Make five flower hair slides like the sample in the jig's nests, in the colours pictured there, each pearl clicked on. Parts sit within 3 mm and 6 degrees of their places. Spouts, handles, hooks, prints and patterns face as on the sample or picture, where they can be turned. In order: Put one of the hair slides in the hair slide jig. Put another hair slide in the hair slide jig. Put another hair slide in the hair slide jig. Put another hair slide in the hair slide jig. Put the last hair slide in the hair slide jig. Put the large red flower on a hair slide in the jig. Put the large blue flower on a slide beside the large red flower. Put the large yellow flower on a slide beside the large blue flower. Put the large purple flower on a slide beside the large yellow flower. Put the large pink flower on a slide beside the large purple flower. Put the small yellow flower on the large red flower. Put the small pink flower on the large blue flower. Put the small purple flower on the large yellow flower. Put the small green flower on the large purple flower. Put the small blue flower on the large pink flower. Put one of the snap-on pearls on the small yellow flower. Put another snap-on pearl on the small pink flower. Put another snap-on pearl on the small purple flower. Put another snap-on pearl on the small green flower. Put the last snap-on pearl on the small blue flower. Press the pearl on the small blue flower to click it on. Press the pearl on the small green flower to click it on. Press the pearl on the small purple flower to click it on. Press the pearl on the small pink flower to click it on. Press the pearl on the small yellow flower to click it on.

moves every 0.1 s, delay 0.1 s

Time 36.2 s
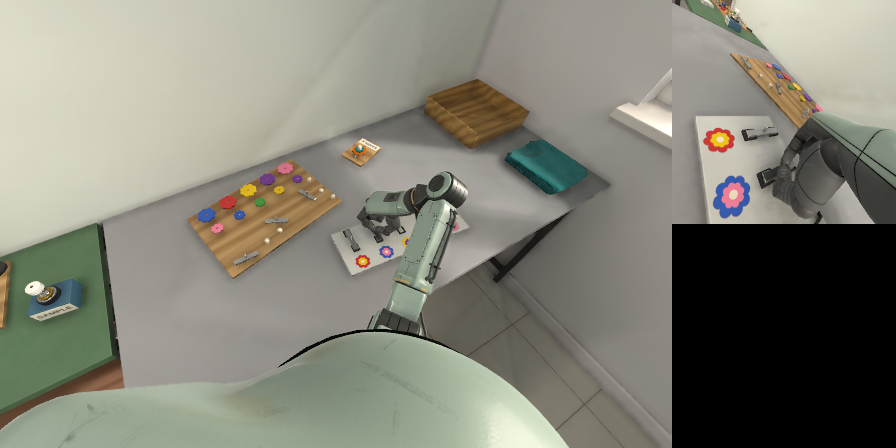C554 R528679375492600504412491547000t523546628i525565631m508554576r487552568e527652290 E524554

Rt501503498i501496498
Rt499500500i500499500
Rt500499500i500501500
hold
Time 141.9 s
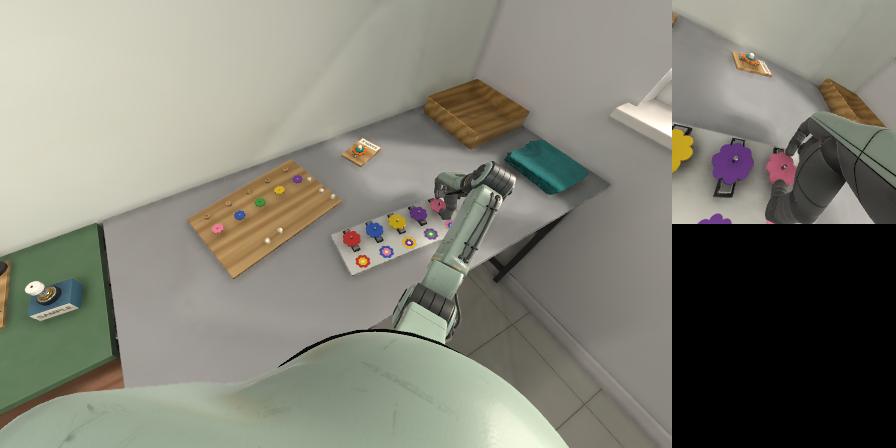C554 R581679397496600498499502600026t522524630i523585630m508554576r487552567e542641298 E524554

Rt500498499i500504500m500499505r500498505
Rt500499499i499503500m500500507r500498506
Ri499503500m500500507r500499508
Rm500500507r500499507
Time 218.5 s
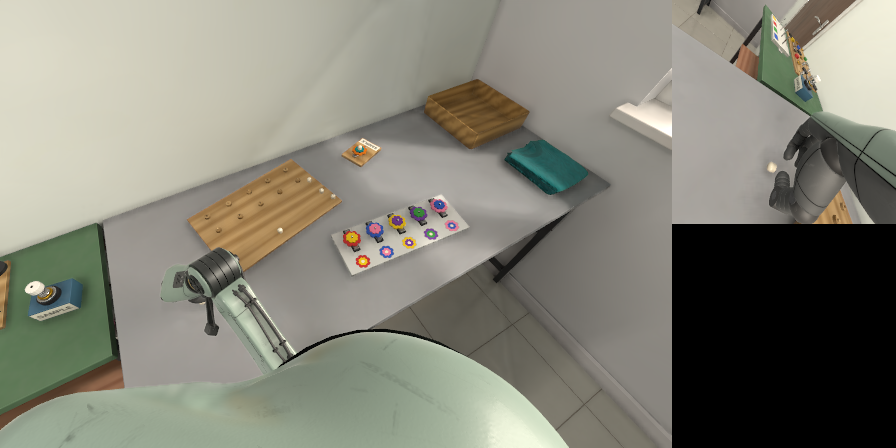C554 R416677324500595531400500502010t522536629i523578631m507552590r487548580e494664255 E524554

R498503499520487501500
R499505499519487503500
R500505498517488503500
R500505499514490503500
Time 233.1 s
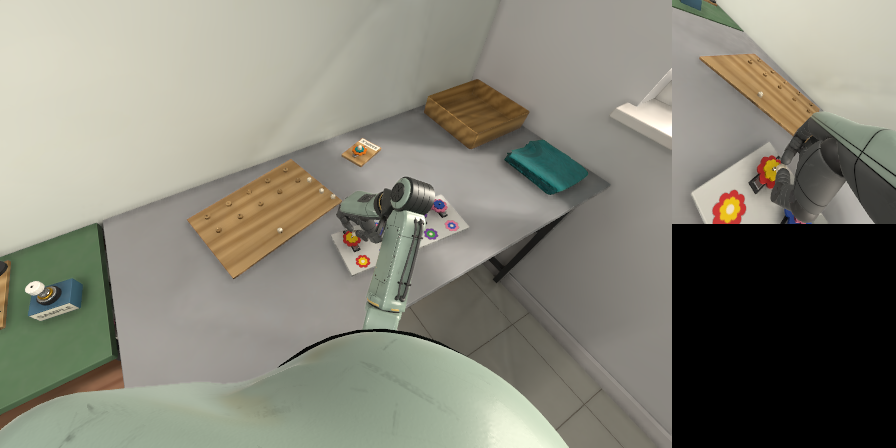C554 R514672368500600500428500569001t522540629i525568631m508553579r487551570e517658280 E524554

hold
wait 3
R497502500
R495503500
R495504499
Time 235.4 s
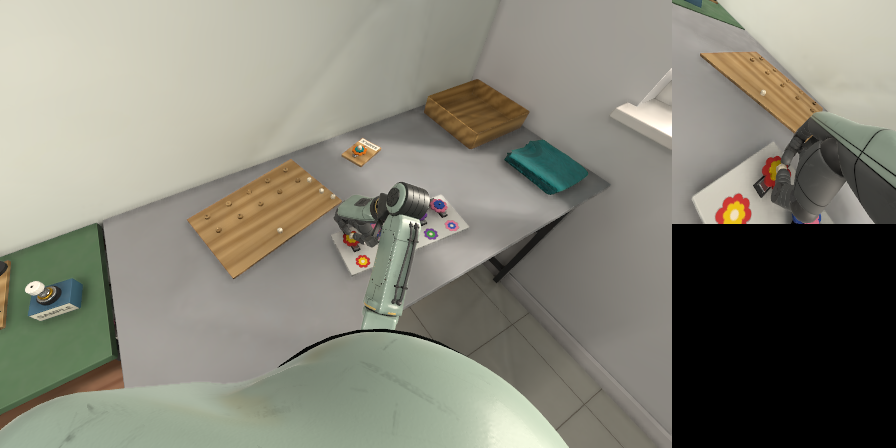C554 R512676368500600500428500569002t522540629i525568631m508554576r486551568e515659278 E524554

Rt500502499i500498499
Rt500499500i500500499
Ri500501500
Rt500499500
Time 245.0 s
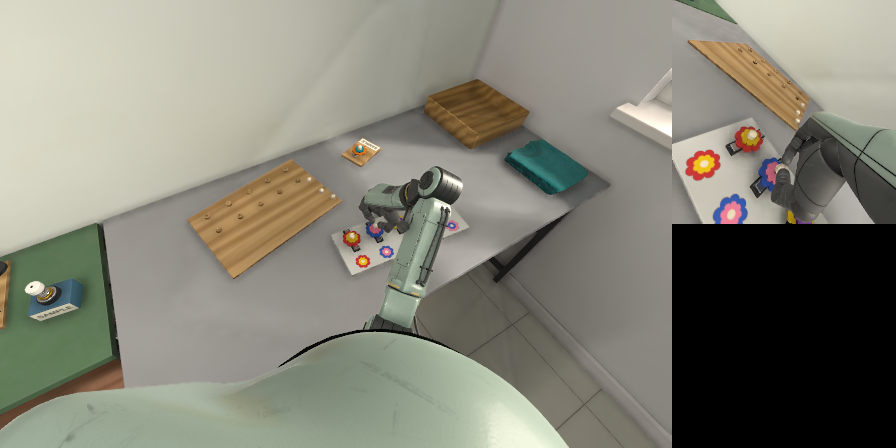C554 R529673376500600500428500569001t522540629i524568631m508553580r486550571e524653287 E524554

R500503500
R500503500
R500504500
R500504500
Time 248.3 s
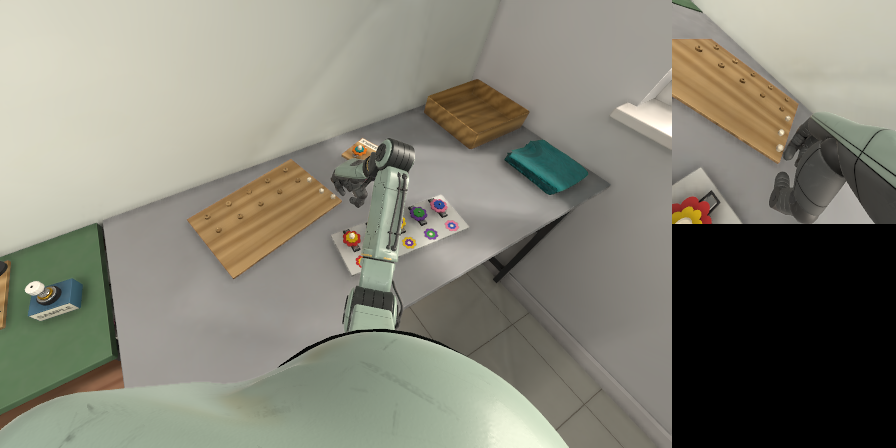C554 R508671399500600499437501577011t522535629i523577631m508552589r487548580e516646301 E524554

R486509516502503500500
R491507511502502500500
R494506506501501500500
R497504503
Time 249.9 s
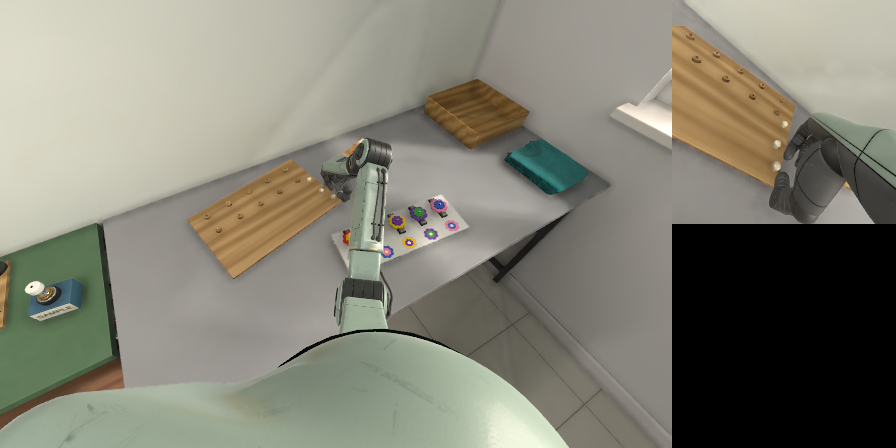C554 R501676408500600500441500581011t522535629i523577631m508552589r487548580e513644305 E524554

R495507503
R497508503
R498508501
R499506500
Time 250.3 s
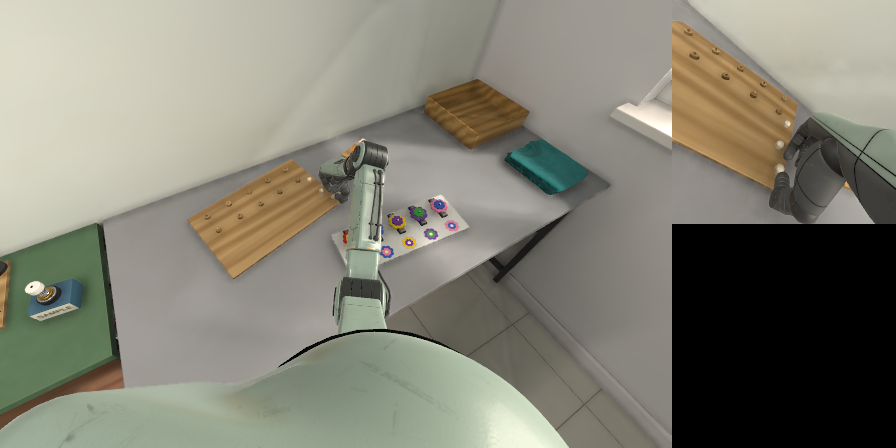C554 R499679409500600500441500581011t522535629i523577631m508552589r487548580e512644305 E524554

R500505500
R500504500
hold
hold
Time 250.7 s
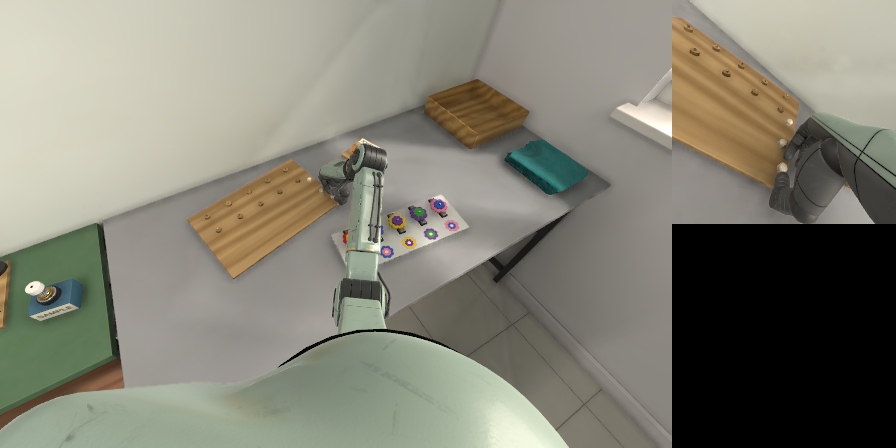C554 R499682409500600500441500581011t522535629i523577631m508552589r487548580e512645305 E524554

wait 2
Rt500502500i500498500
Rt500505500i500495500
Ri500495500
Ri501494500
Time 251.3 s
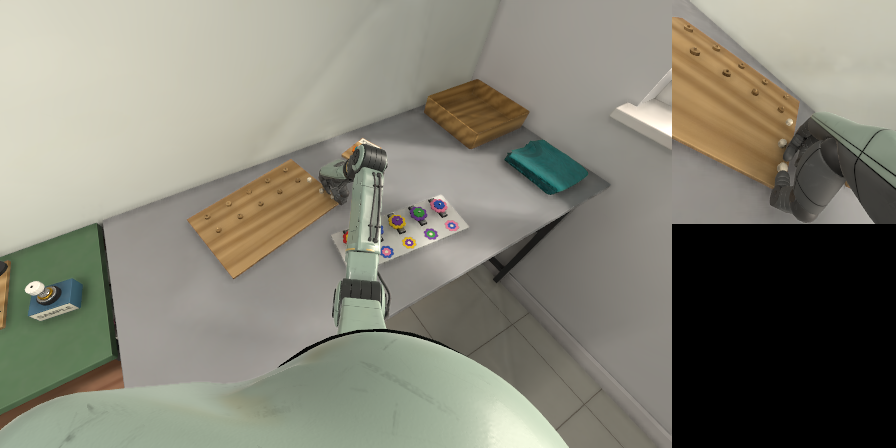C554 R499682409500600500441500581008t522537629i523575631m508552589r487548580e512645304 E524554

Ri501494500
Ri501494500
Rt500503500i500494500
Rt501500499i500499499
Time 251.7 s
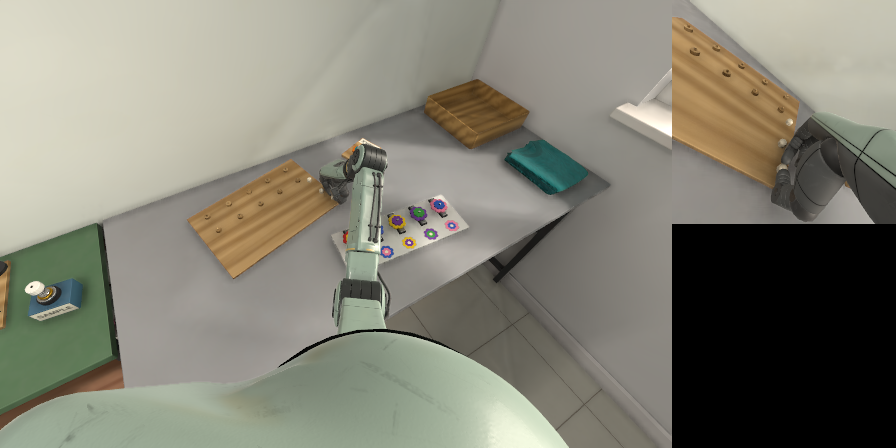C554 R499682409500600500441500581001t522540629i525568632m508552589r487548580e512645305 E524554

Rt501503497i501498497m500500498r500500498
Rm500500496r500500496
R500499500t500505498i500496498
R500495500i500495499m500500496r500500496
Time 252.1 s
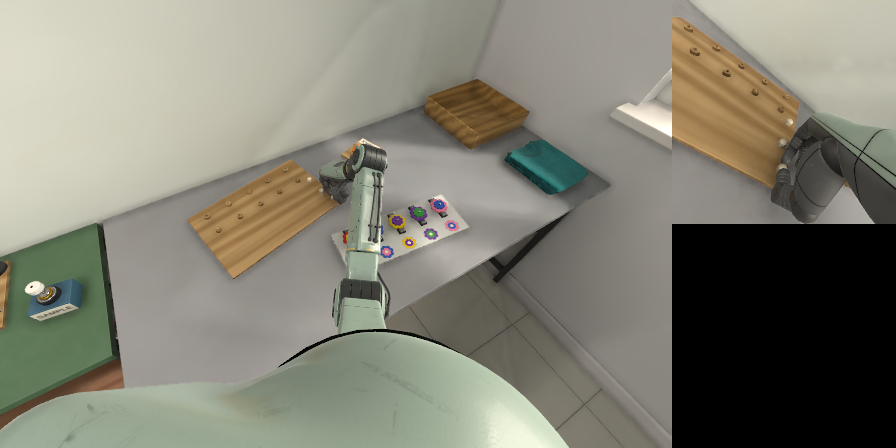C554 R499682409500600500441500581001t522540628i525568630m508553586r487548577e512645304 E524554

R501491500t501506498m500500496r500500497
R503487499t501507498i501494498m500500496r500500497
R506484497500499501500t501507497i501493497m500500496r500501497
R514482492500498501500
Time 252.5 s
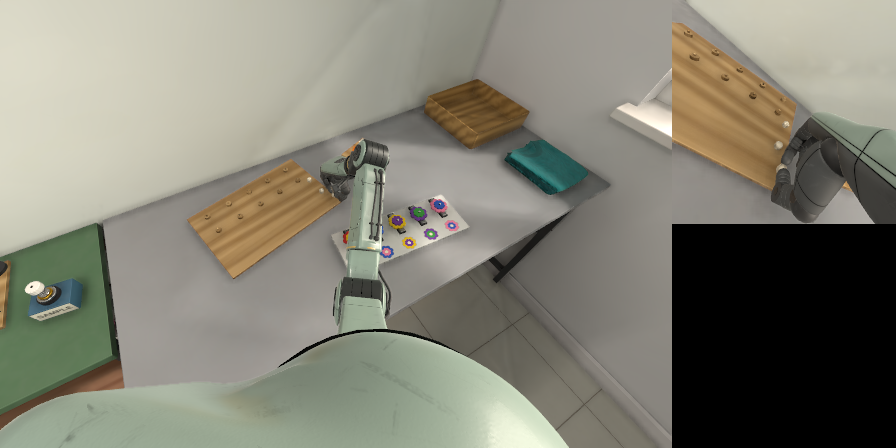C554 R500677409500600500441500581001t522540629i524567631m508553581r487548573e512644305 E524554

R524482487500497500500t501507497m500500496r500501497
R535484482500496500500
R542488478499496500500m500501497r500501497
R546493476499496500500
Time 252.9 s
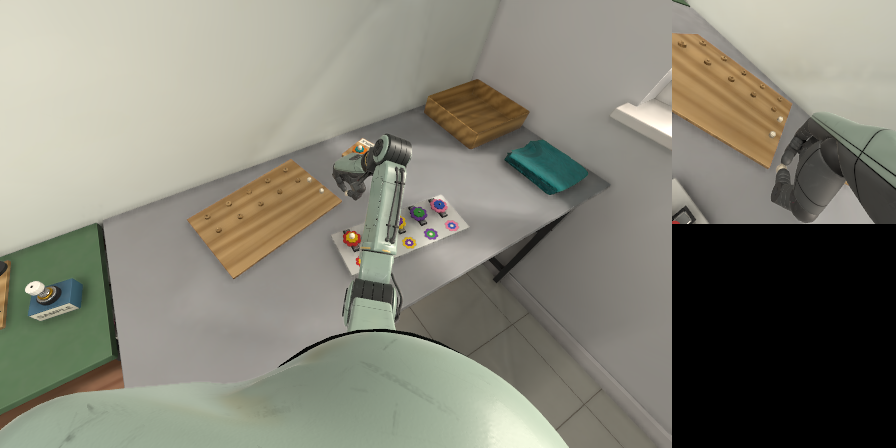C554 R512670402500600501437499578001t522540629i524567632m508553577r487550570e517645304 E524554

R547496476499495500500
R547500476499495500500r500501499
R546502476499495500500
R540504479499496500500
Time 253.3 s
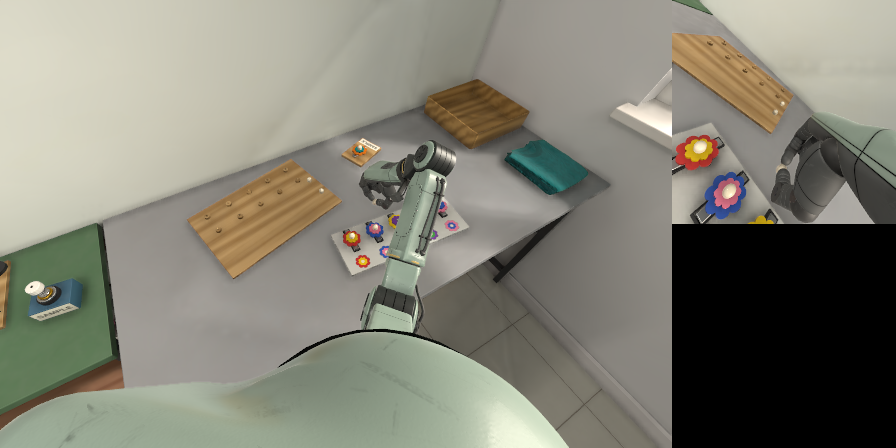C554 R532669391500600500432499573001t522540629i524567631m508554576r486551568e526646300 E524554

R533504483500497500500
R525505487500498499500
R518505490499498499500
R511505494
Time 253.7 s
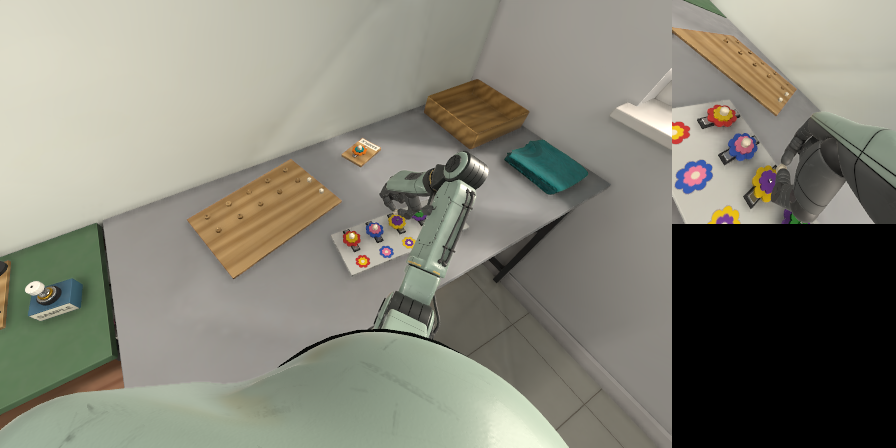C554 R545671384500600501429499570001t522540629i524567631m508554576r486551567e533646296 E524554

R506504497
R503503498
hold
hold
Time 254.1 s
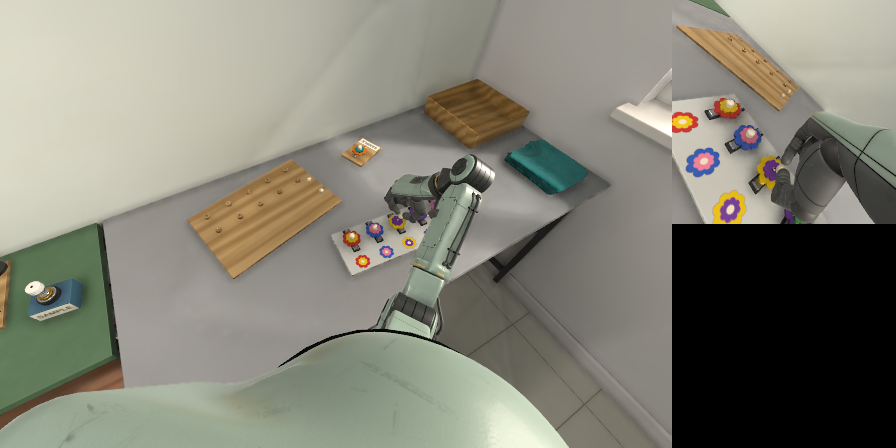C554 R548672383500600500428500570001t522540629i524567631m508554576r486551567e534646296 E524554

R500500500
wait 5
R497502500
R495503500
R495504499500499500500
R497504499
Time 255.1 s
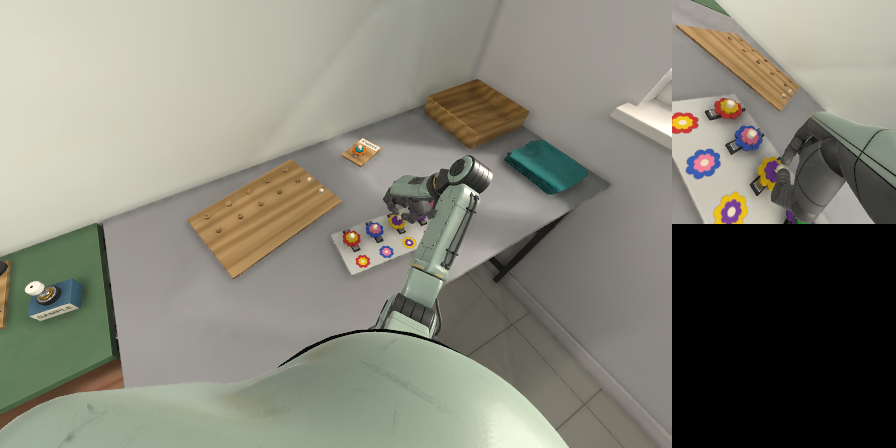C554 R547673383500600500428500570001t522540629i524567631m508554576r486551567e534646295 E524554

R499504500
R500503501
R500503500
R500504500
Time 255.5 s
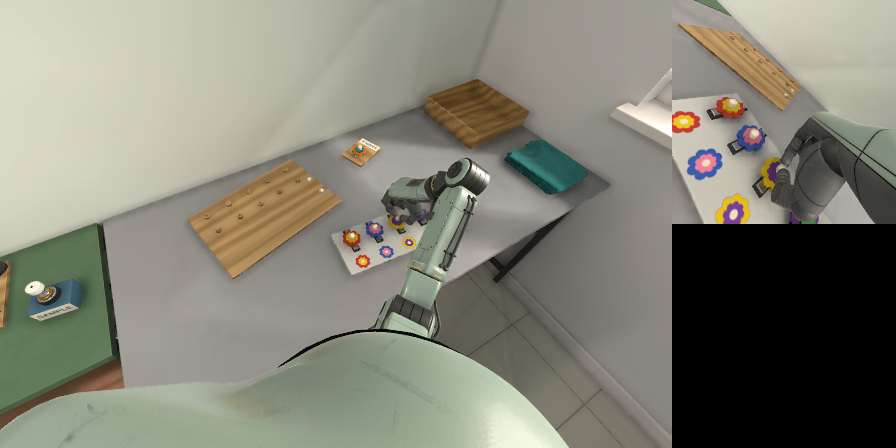C554 R546675383500600500428500569001t522540629i524567631m508554576r486551567e533647295 E524554

R500504500
R500503500
hold
hold
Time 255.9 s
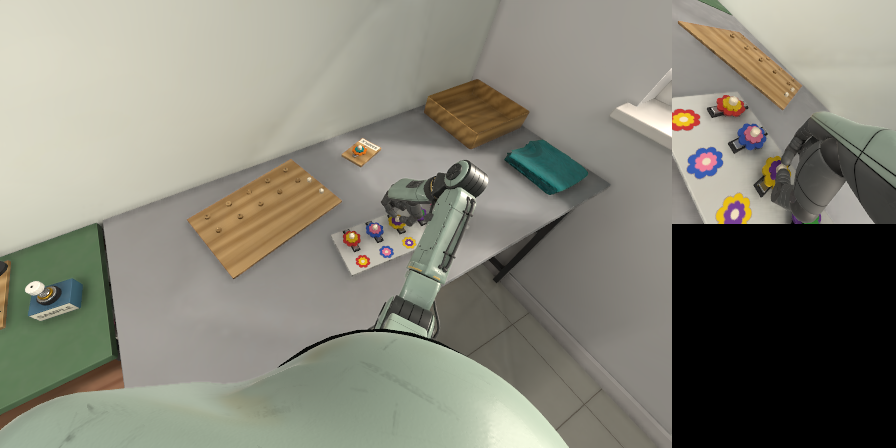C554 R546676383500600500428500569001t522540629i524567631m508554576r486551567e533647294 E524554

Rt500503498i501496498
Rt500501500i500499500
Rt500499500i500501500
Rt500499500
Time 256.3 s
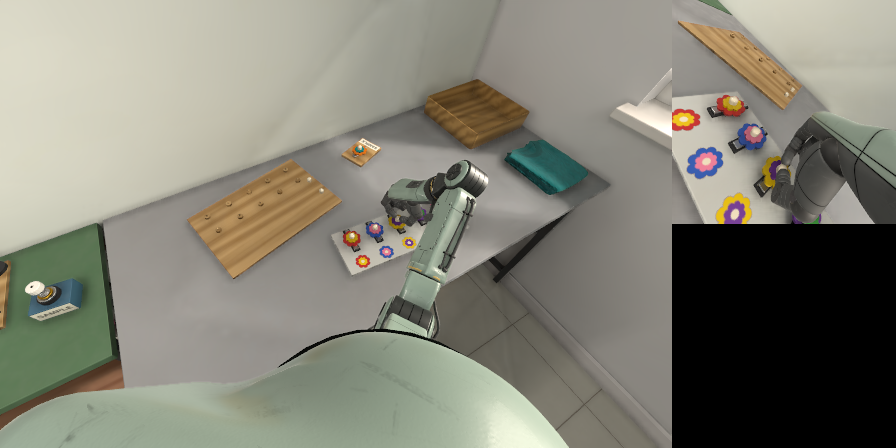C554 R546676383500600500428500569001t522540629i525567631m508554576r486551567e533647294 E524554

Rt500498500i500502500
R500501500t500498500
Rt500494500i499506500m500500501r500500501
Rt501494500i499509499m500499506r500498506
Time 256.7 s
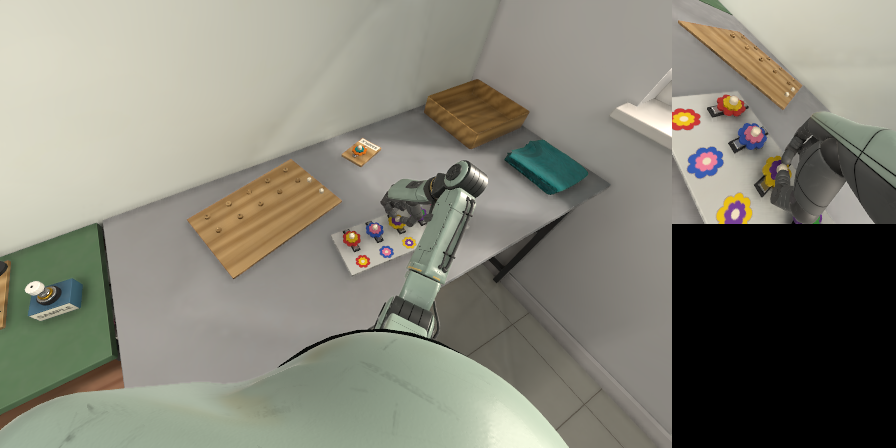C554 R546676383500600500428500569004t522538629i524569631m508554576r486551567e533647294 E524554

Rt500497500m500500507r500499506
Rm500500507r500499506
R500498500t500502500i500501500m499500507r500499506
R500496500m499499506r500499506
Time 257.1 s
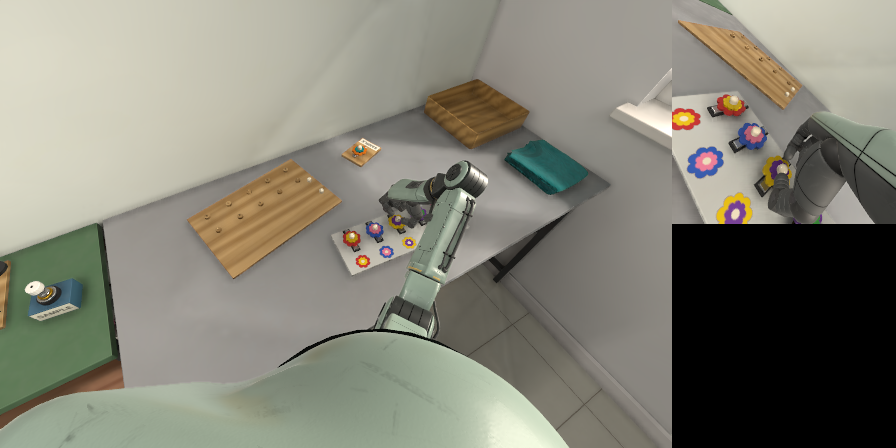C554 R546676383500600500428500569013t522533629i523577630m508553583r486550573e533647294 E524554

R500492500r500499504
R500489500t500501500m500500502
R498488501
R495488503
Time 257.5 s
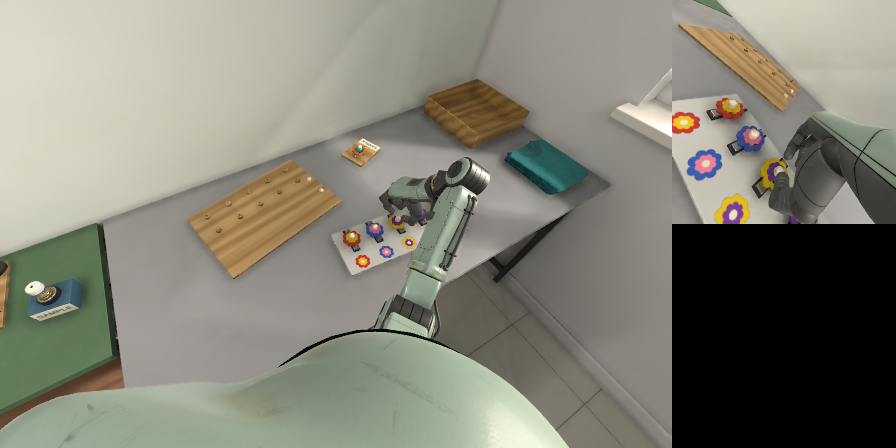C554 R546673383500600500428500569011t522535629i524578630m508552589r487548579e533647295 E524554

R488489507i500499500
R478490512
R470494517
R463497521
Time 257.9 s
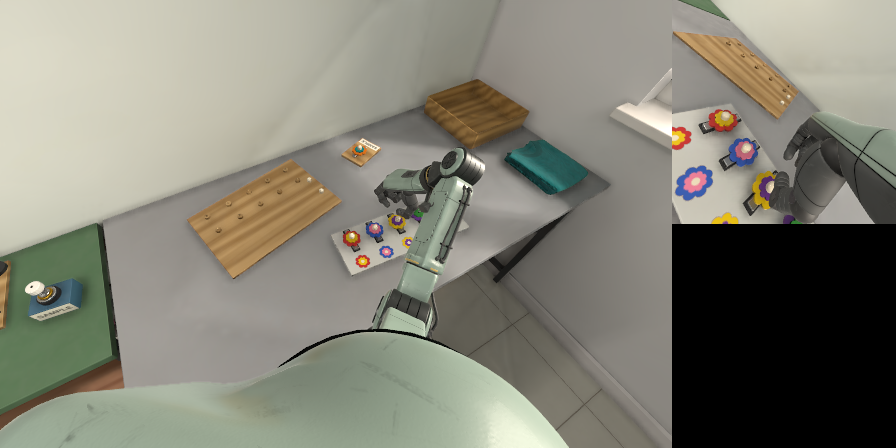C554 R540668386500600500428500569010t522535629i524577630m508552589r487548579e531645298 E524554

R459500523
R458503524
R459505524
R459506523
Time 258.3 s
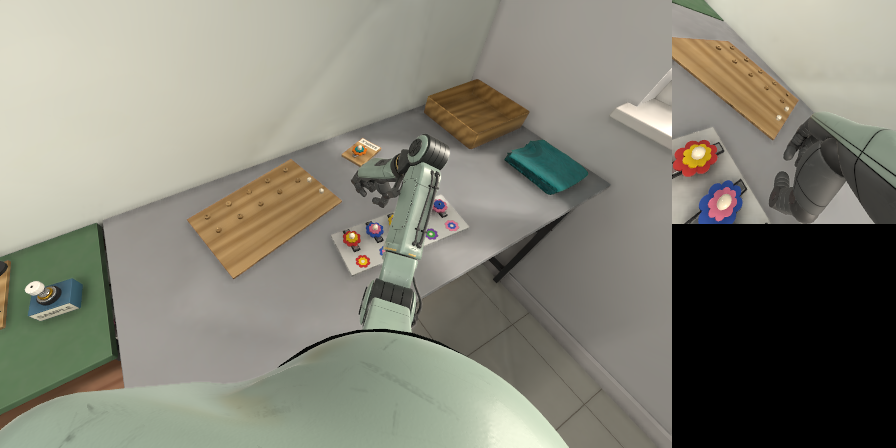C554 R523668396500600499428501569010t522535629i524577630m508552589r487548579e524644303 E524554

R459506523
R459508523
R462509521
R468509518
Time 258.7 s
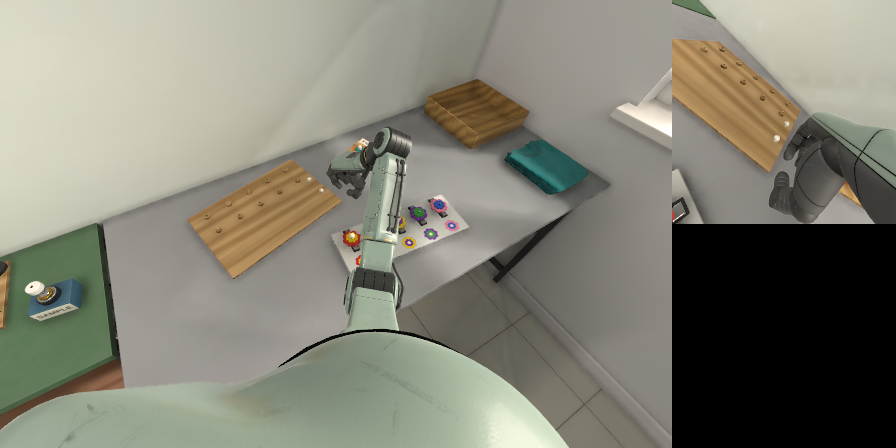C554 R507671405500600499427501569010t522535629i524577630m508552589r487548579e516640309 E524554

R475508514
R482506511
R488505507
R493504504
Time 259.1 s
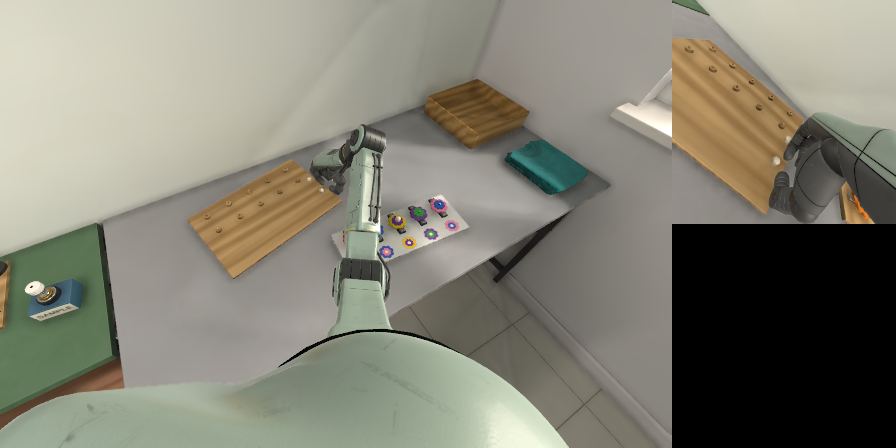C554 R493675413500600499427501569010t522535629i524577630m508552589r487548579e511638313 E524554

R496503502
hold
hold
hold
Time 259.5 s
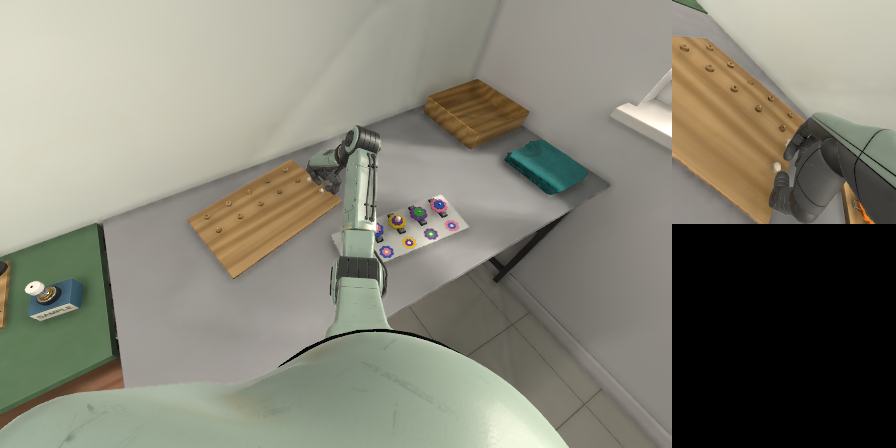C554 R491676414500600500428500569010t522535629i524577630m508552589r487548579e510637313 E524554

hold
R500501500
hold
R500500500
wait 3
R498502501
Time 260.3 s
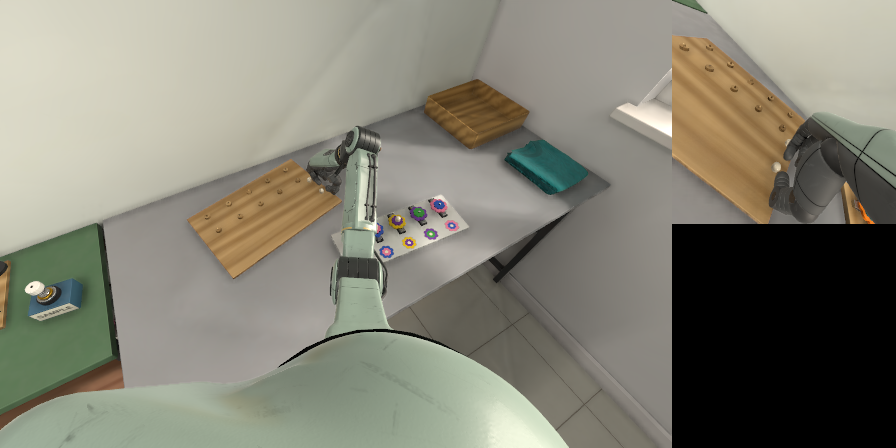C554 R491676414500600500428500569010t522535629i524577630m508552589r487548579e510637313 E524554

R495505503500501500500
R495507503
R497508502
R499508501
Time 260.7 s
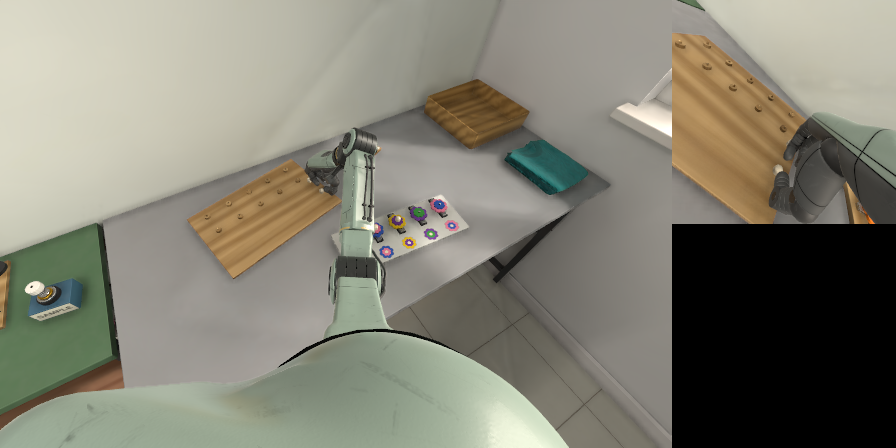C554 R490679415500600500428500570010t522535629i524577630m508552589r487548579e510637314 E524554

R500507500
R500505499
R500504500
R500502500
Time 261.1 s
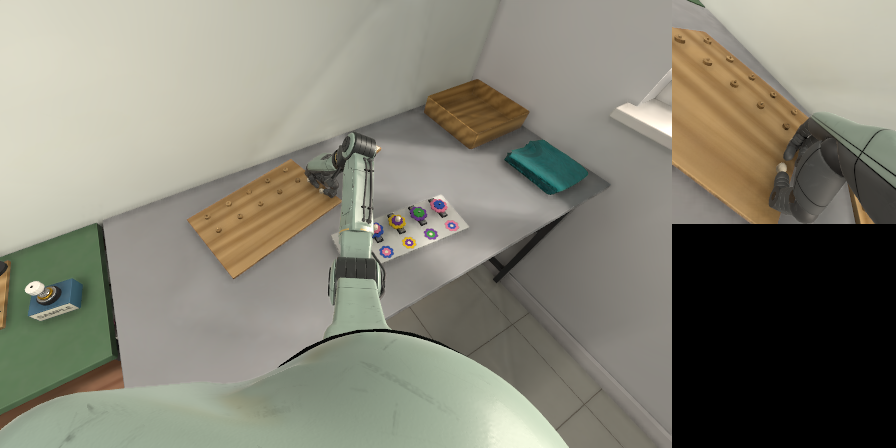C554 R489681415500600500428500570010t522535629i524577630m508552589r487548579e509637313 E524554

hold
hold
Rt500503500i500497500
Rt500504500i500495500
hold
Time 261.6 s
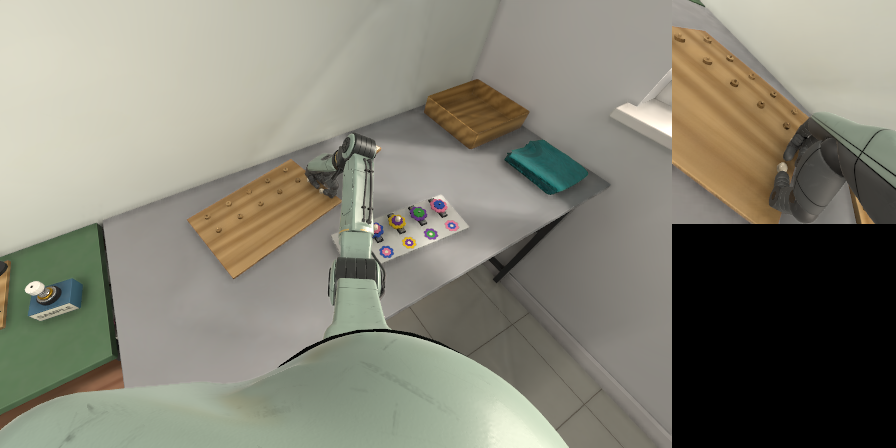C554 R489682415500600500428500570008t522537629i524576631m508552589r487548579e509638313 E524554

Rt500503499i501495500
Ri501495500
Ri501495500
Rt500502500i500495500
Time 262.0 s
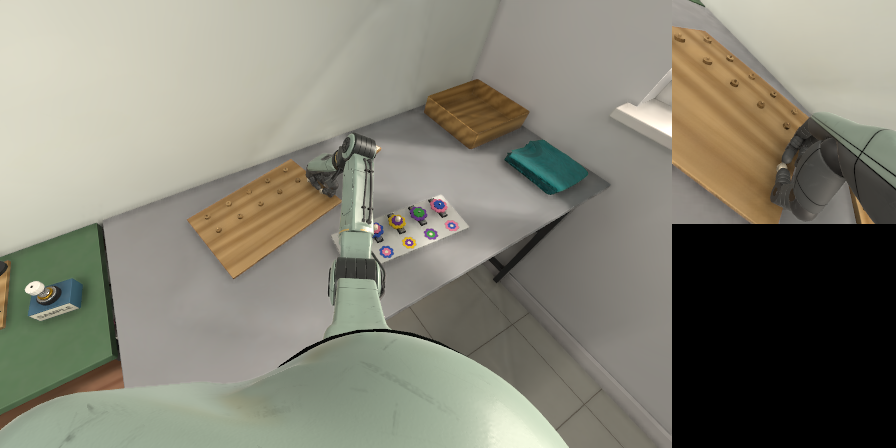C554 R489682415500600500428500570001t522540628i525569631m508552589r487548579e509638313 E524554

Rt500499500i500499499
Rt500502499i500498498m500500499r500500499
Rt501504497i501496497m500500496r500500496
R500498500t501506498
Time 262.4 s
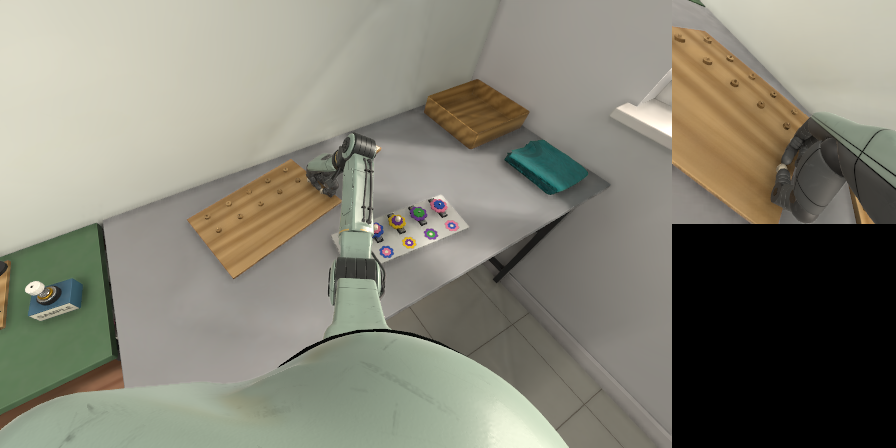C554 R489682415500600500428500570001t522540628i525568630m508553589r487548579e509638313 E524554

R500493500t501507498i501494498m500500496r500500496
R502489500m500500496r500500497
R505486499m500500496r500500497
R512484496m500500496r500501497
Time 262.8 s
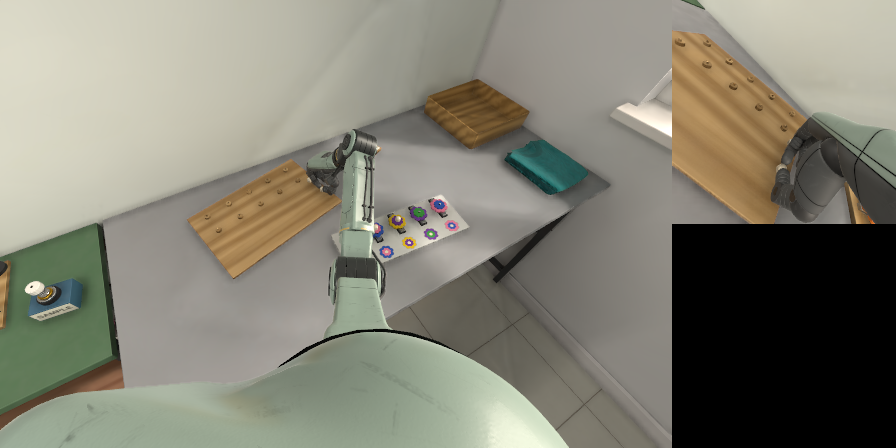C554 R490678415500600500428500570001t522540629i525568631m508553583r487548574e510637313 E524554

R522483493
R533484489t501507496m500500496r500501497
R543487486
R547491484m500501497r500501497
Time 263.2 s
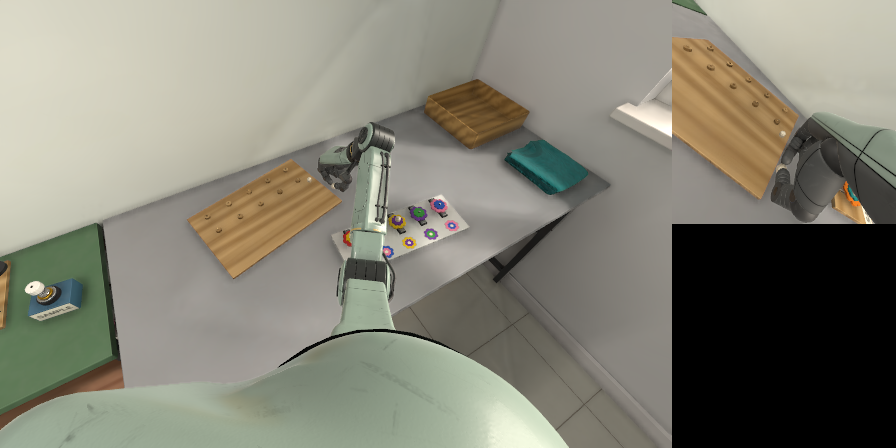C554 R501671411500600500428500570001t522540629i525568631m508553578r487550570e514638312 E524554

R549494484
R550496484
R550497484r500501499
R550499484
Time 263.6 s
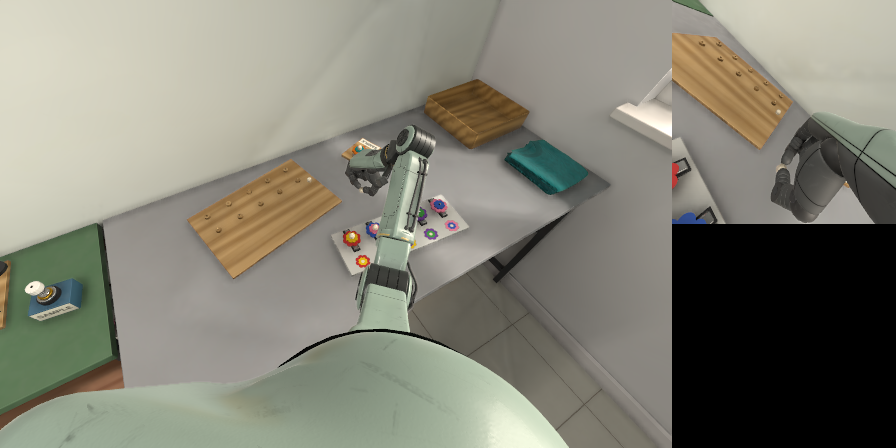C554 R523669404500600500428500570001t522540629i525568631m508554576r487551568e524639309 E524554

R550500484
R549501484
R549502484
R546503485
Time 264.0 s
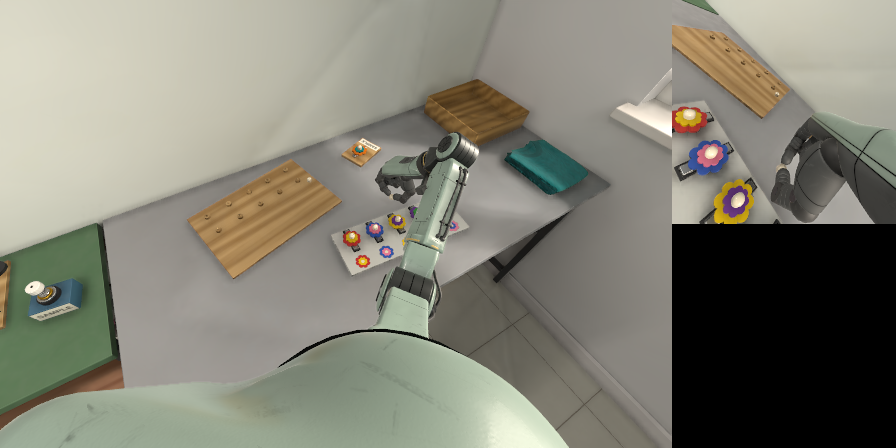C554 R545669397500600500428500570001t522540629i525568631m508554576r486551567e534638306 E524554

R539504487
R531504490
R523504493
R515504495
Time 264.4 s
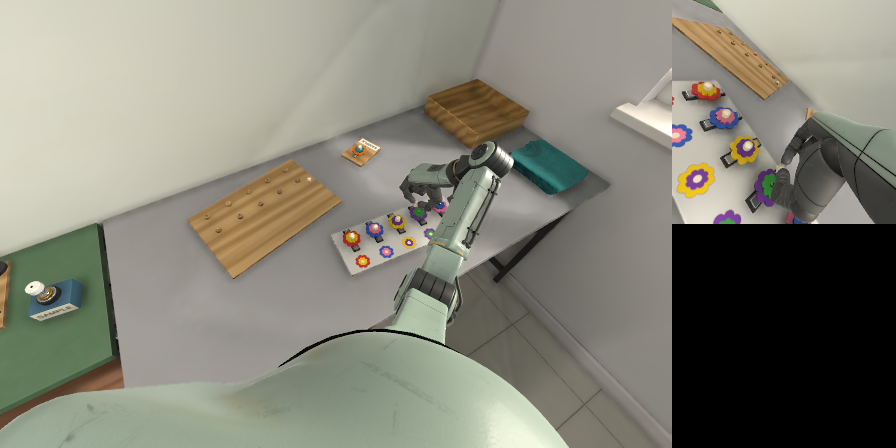C554 R560670392500600500428500570001t522540629i525568631m508554576r486551567e542636304 E524554

R509504497
R505503499
R502502499
hold
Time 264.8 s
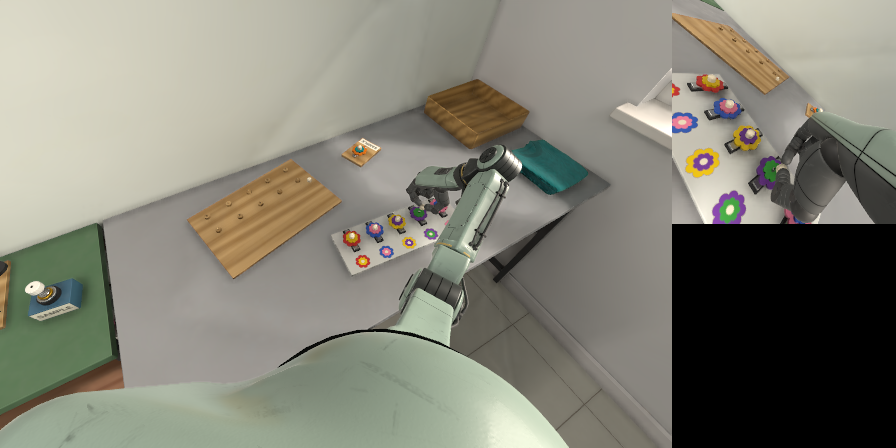C554 R565672391500600500428500570001t522540629i525568631m508554576r486551567e545636303 E524554

R500500500500499500500
hold
hold
hold
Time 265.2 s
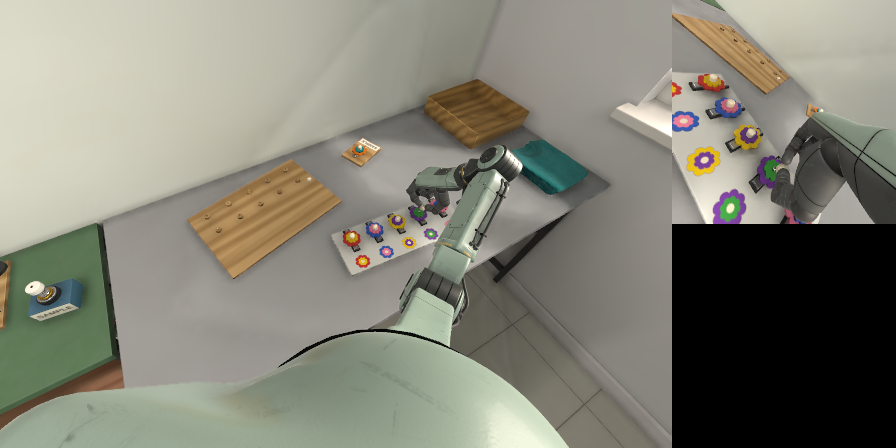C554 R565672390500600500428500569001t522540629i525568631m508554576r486551567e545635304 E524554

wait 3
R497502500
R495503499
R496504499
R498504500
R499504500
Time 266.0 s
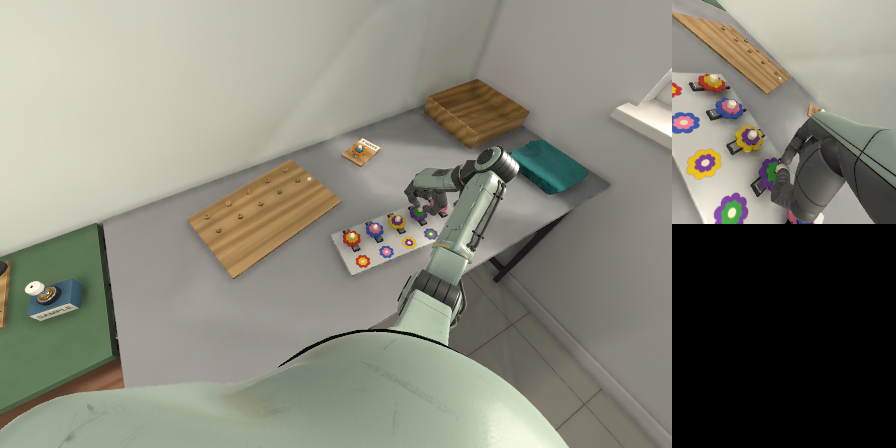C554 R563673390500600500428500569001t522540629i525568631m508554576r486551567e544636303 E524554

R500503500
R500503500
R500504500
R500504500
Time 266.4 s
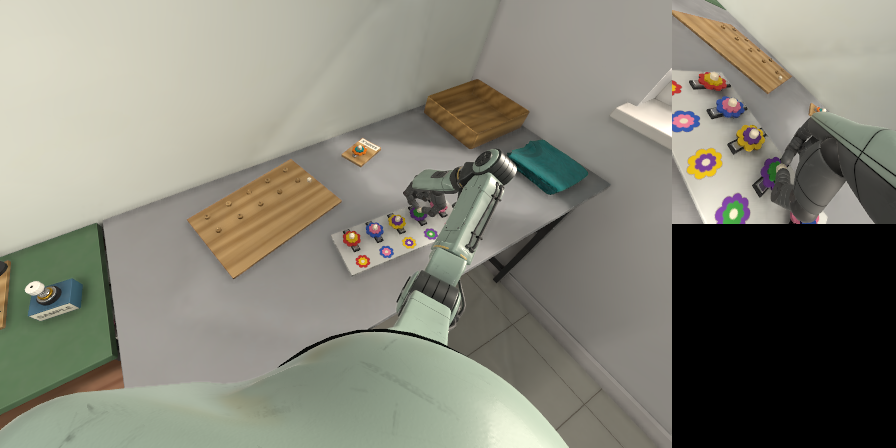C554 R563675390500600500428500569001t522540629i525568631m508554576r486551567e543637303 E524554

R500504500
hold
hold
R500501500t500505497i501496498
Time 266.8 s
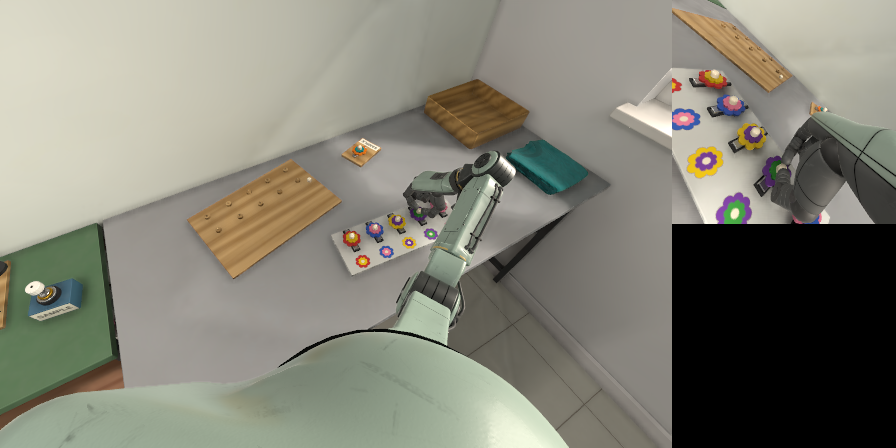C554 R563676390500600500428500569001t522540629i525568631m508554576r486551567e543637303 E524554

Rt500502499i500499499
Rt500499500i500501500
hold
Rt500498500i500501500
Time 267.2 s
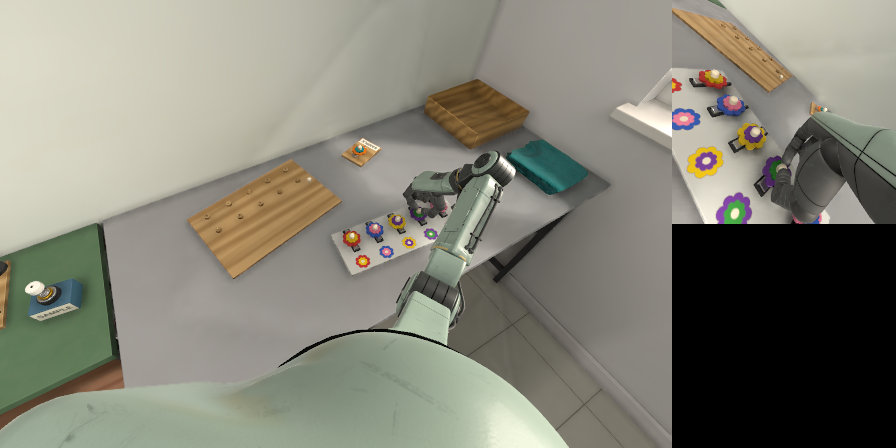C554 R563676390500600500428500569002t522540629i525568631m508554576r486551567e543637303 E524554

Ri500502500
Rt500496500i499504500
Rt500494500i499508500m500499504r500499503
Rt500496500m500499508r500497507
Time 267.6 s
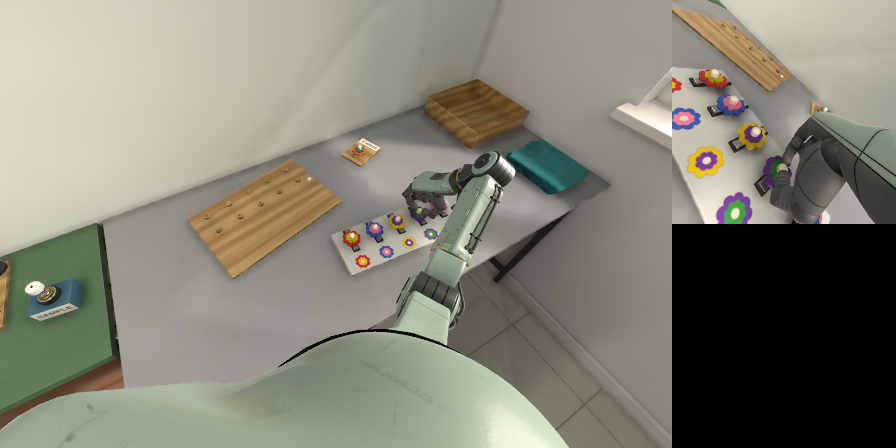C554 R563676390500600500428500569005t522538628i524570631m508554576r486551567e543637302 E524554

Rt500499500m500498509r500497508
Rt500502500m500500507r500498507
R500497500m500500505r500500505
R500494500r500500504
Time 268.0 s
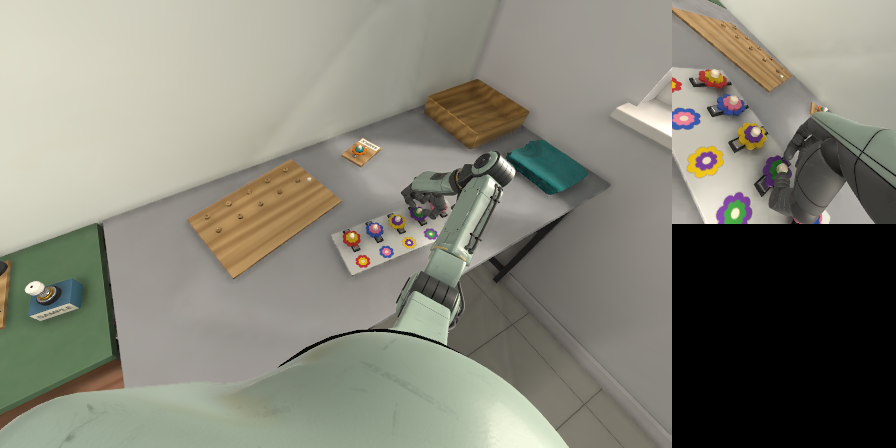C554 R563676390500600500428500569010t522535628i524577631m508552587r487548577e543637302 E524554

R500490500m500500502
R499488500r500500501
R496488502
R490489505
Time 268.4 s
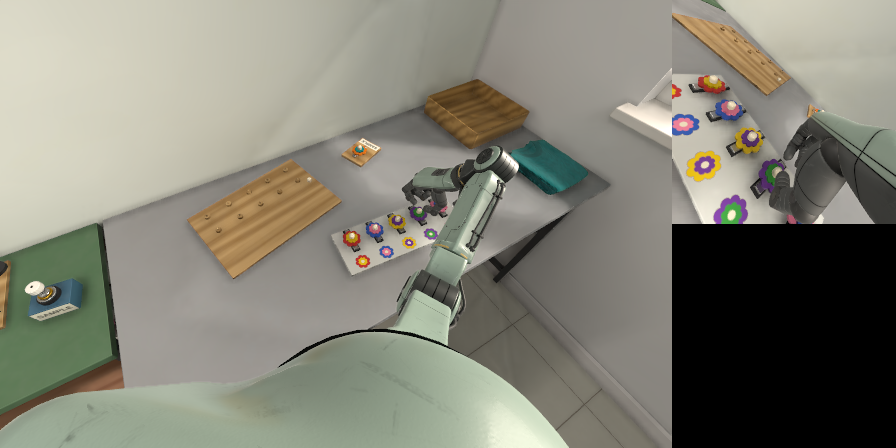C554 R563672390500600500428500569010t522536628i524577631m508552589r487548579e544636303 E524554

R480490509
R470492512
R462495516
R456498520
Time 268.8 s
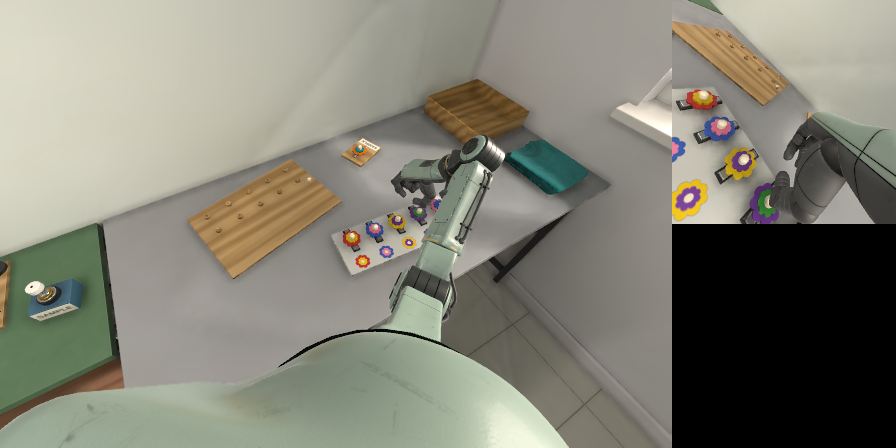C554 R553668395500600500428500569010t522536628i524577631m508552589r487548579e540636305 E524554

R453500521
R453501520
R454502520
R454503520
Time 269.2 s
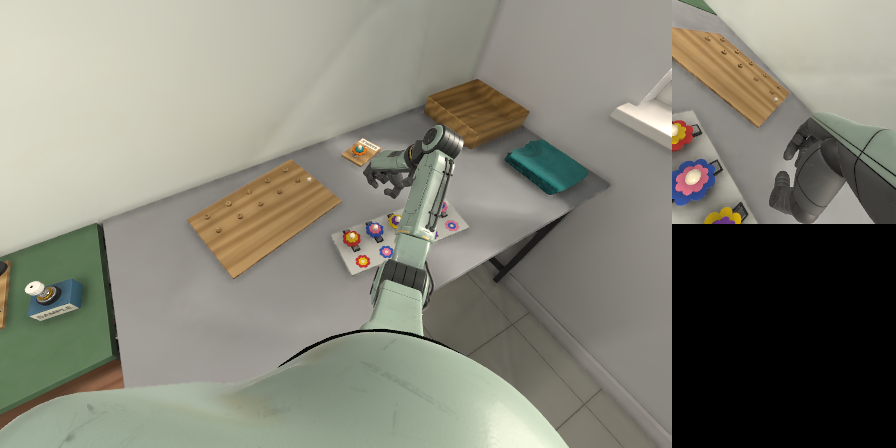C554 R532668404500600499428501569010t522536628i524577631m508552589r487548579e531636309 E524554

R454504520
R453505520
R453505520
R454505520
